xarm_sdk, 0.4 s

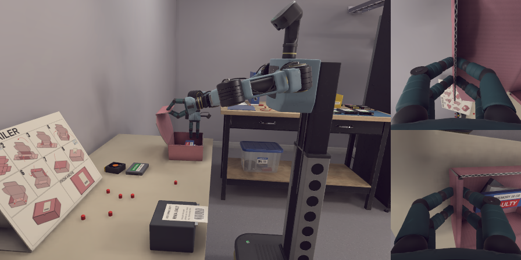R 486 -129 56, -1 21 -98, -4 98 21, 3, tips 18 -9 130, 19 10 131, -19 10 131, -19 -10 130. L 599 25 225, 96 4 -26, -26 -1 -96, 0, tips 19 4 129, 19 -9 130, -19 -9 129, -19 4 128. Base. Camera 403 1288 464, 5 -97 -25, -100 -6 3
right.set_servo_cartesian([485.6, -128.7, 55.8, 168.0, 0.1, -177.7])
right.set_gripper_position(23)
right.move_thumb(18.5, -9.3, 129.8)
right.move_index(18.6, 10.0, 131.0)
right.move_middle(-18.6, 9.8, 131.1)
right.move_ring(-18.6, -9.7, 130.4)
left.set_servo_cartesian([599.2, 24.8, 224.6, -105.3, -0.1, -87.6])
left.set_gripper_position(0)
left.move_thumb(18.6, 3.8, 129.1)
left.move_index(18.6, -8.9, 129.5)
left.move_middle(-18.6, -9.1, 129.4)
left.move_ring(-18.6, 3.9, 127.7)
base.move(0.0, 0.0, 0.0)

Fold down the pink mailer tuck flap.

right.set_servo_cartesian([484.8, -128.6, 50.7, 167.9, -0.2, -177.7])
right.set_gripper_position(0)
right.move_thumb(18.5, 10.8, 119.7)
right.move_index(18.6, -22.3, 109.4)
right.move_middle(-18.6, -23.0, 109.2)
right.move_ring(-18.6, 20.7, 110.6)
left.set_servo_cartesian([629.9, 25.6, 180.0, -99.0, -0.1, -87.8])
left.move_thumb(18.7, -14.3, 118.3)
left.move_index(18.6, 19.8, 111.7)
left.move_middle(-18.6, 19.2, 112.0)
left.move_ring(-18.6, -20.0, 110.8)
